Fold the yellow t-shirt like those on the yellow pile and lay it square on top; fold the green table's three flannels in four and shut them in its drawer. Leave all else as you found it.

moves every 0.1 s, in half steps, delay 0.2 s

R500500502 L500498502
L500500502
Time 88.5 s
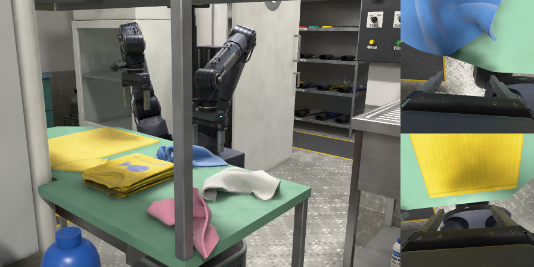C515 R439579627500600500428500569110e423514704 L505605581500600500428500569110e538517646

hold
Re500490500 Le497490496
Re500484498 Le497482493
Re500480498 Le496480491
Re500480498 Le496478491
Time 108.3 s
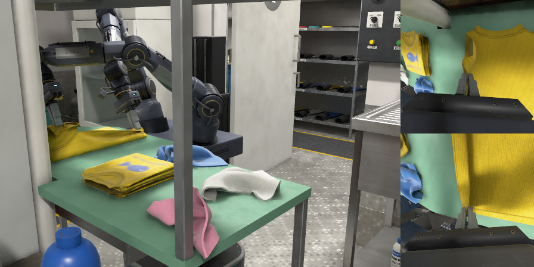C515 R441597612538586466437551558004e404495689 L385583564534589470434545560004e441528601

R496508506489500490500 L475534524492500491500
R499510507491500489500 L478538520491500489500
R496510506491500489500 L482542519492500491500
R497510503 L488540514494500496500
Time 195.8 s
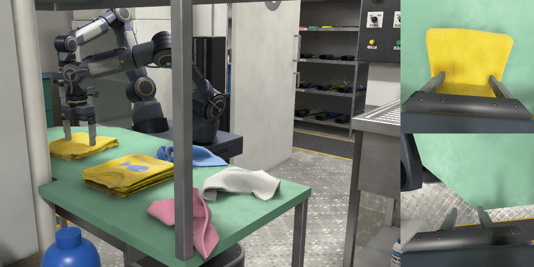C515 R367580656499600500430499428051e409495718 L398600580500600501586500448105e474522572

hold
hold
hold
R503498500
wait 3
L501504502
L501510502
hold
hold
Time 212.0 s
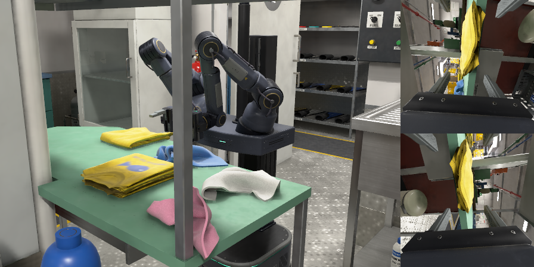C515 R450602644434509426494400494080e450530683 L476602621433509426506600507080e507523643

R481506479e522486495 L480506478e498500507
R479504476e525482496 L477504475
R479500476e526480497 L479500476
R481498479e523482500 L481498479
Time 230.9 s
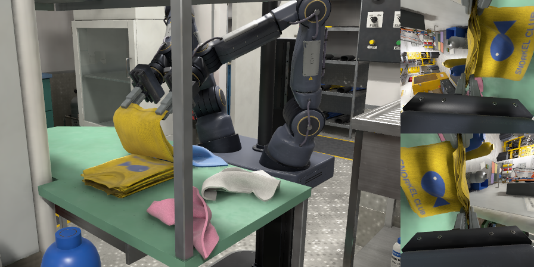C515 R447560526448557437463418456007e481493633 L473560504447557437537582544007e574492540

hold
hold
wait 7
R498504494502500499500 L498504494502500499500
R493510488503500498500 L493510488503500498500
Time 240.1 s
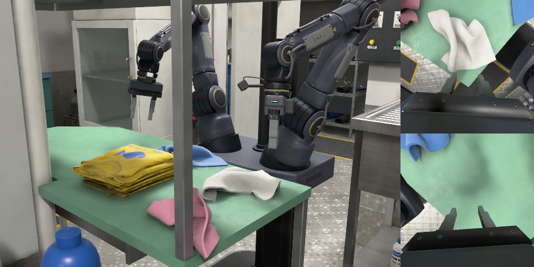C515 R447583595483598495406482472051e494496660 L546580501496598483523517596049e611496550

hold
L488502514503496500500
L476506531504490499500
R501500502 L464512548507484500500
L452514559512480499497
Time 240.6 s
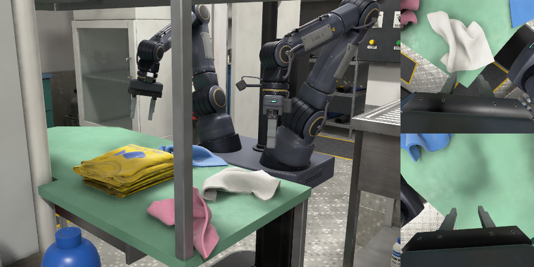C515 R447583595483598495406482472051e494496660 L544580503496599484521516596049e611496549

L444516568514478499500
L440516573513478500500
L440518573513478500495
L440522573514476499500
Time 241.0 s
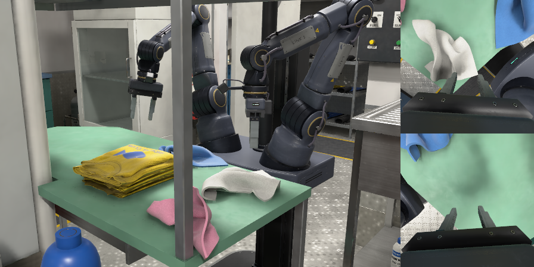C515 R447583595483598495406482472051e494496660 L532584518499600493504507600046e601494542

L444532568516480501500
L449544562514484502500
L456554551512486503500
L466558538510490503500
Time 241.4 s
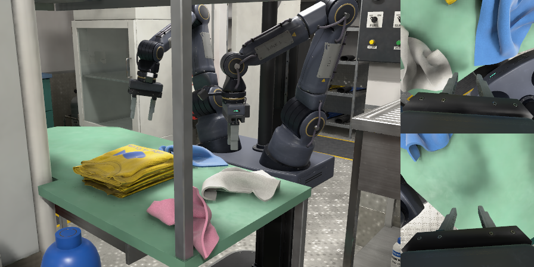C515 R447583595483598495406482472051e494496660 L520592533500600503489497599043e587494535

L481550522
L495538509501498502500
L501520502
hold
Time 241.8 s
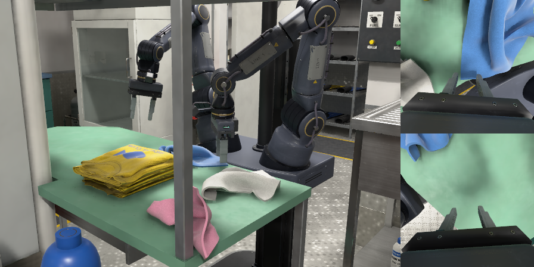C515 R447583595483598495406482472051e494496660 L515603539500600507484493598043e576495531

hold
hold
L501500502
L501502502
L501504502
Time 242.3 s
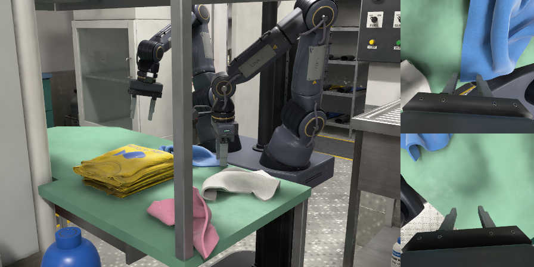C515 R447583595483598495406482472051e494496660 L515603539499600507483492598043e576495530

L501504502
L501504502
L503504500
L503504500500500500497
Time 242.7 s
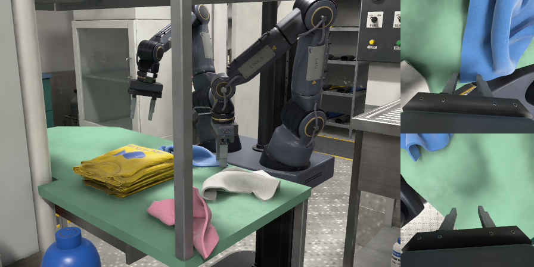C515 R447583595483598495406482472051e494496660 L515605539499600507484492598043e575495530

L501504502
L501504502500500500493
hold
L503504500500500500496
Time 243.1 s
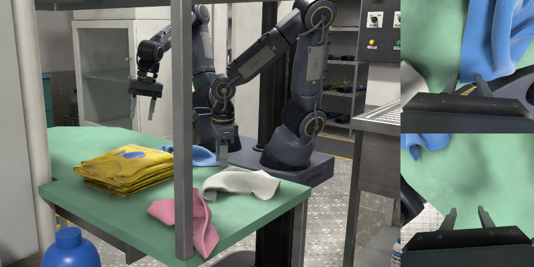C515 R447583595483598495406482472051e494496660 L515605539499600507483493598040e575495530

hold
L503502500500500500496
hold
L502504499500500500497
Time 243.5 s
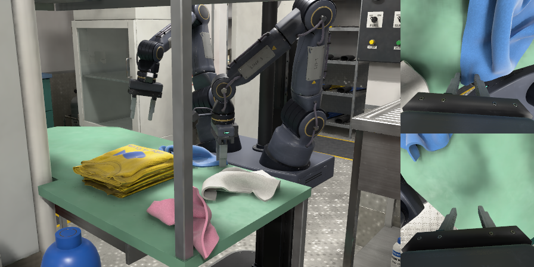C515 R447583595483598495406482472051e494496660 L515605539499600507484492598029e575495530

hold
L502504499500500500496
hold
L503502500499500498496
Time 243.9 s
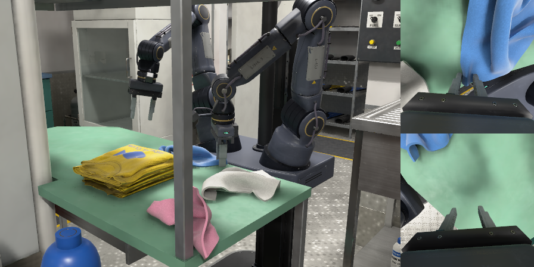C515 R447583595483598495406482472051e494496660 L515605539498600508484492598023e575495530

hold
L502504499498500501496
hold
L503504498499500498497
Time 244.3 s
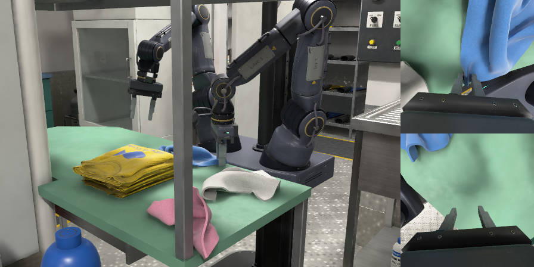C515 R447583595483598495406482472051e494496660 L514605539498600508484492598016e575495530

hold
L503504500500500500496
hold
L504504499499500498495
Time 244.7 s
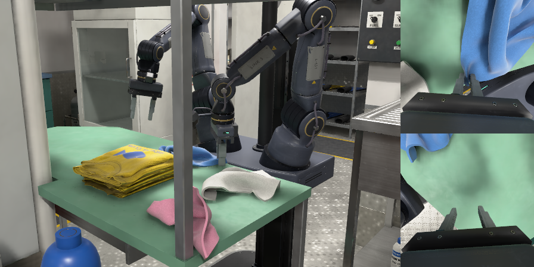C515 R447583595483598495406482472051e494496660 L514605539498600508483492598011e575495530

L504504499499500498495
L503504500
hold
hold
hold
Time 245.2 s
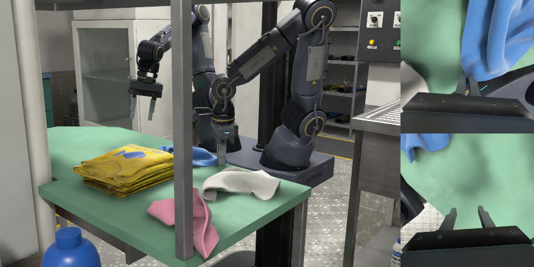C515 R447583595483598495406482472051e494496660 L515605539499600508483492598007e575495530

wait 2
L503488500497504500500
L504472502494510499500
L504454505494514499500
L505440504492518499500
L505426504490522500500
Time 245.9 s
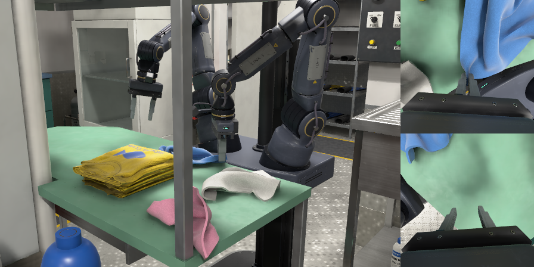C515 R447583595483598495406482472051e494496660 L515599539499600505490495599005e579495532

L508416504490526500490
L512418506492530499500
L516424505493532500500
L518428504493532500500
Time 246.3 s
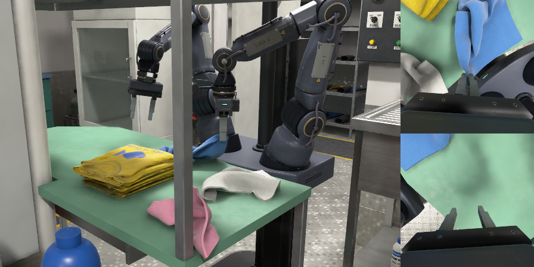C515 R447583595483598495406482472051e494496660 L517582540499600498509502600005e589493537

L518428504493530500500
L518428504494532502500
L518428504496532501500
L518422501494532502500
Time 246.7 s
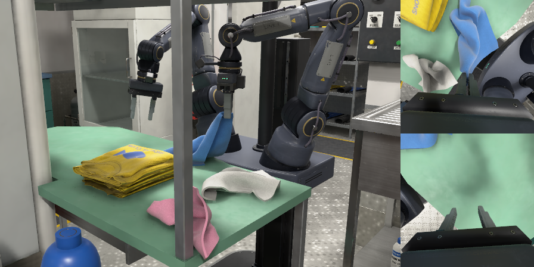C515 R447583595483598495406482472051e494496660 L520566541497600494532507594005e599494541

L516416498492530503500
L515412493492530503500
L514412492492530503500
L512422493492526503500
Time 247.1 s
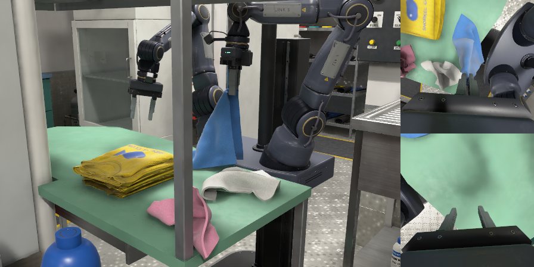C515 R447583595483598495406482472051e494496660 L523550541493599490550512586005e605495543

L510434493494522502500
L508450494497516502500
L505464496497512502500
L504480499
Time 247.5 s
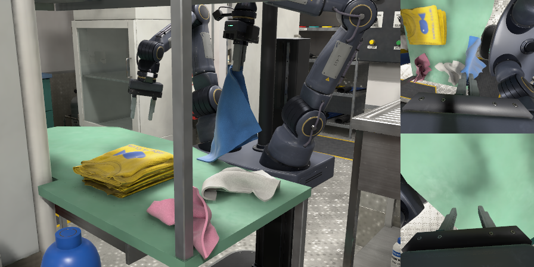C515 R447583595483598495406482472051e494496660 L526534539489599488565516574005e608496544

hold
hold
L500498500500502500500
hold
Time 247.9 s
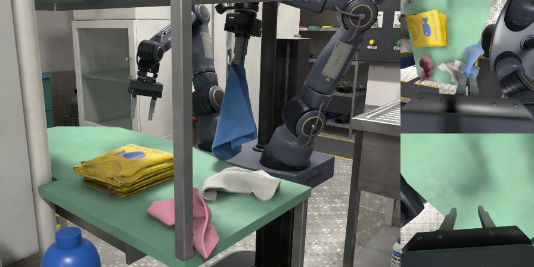C515 R447583595483598495406482472051e494496660 L526531539488598487568518571005e608496544

hold
hold
hold
hold
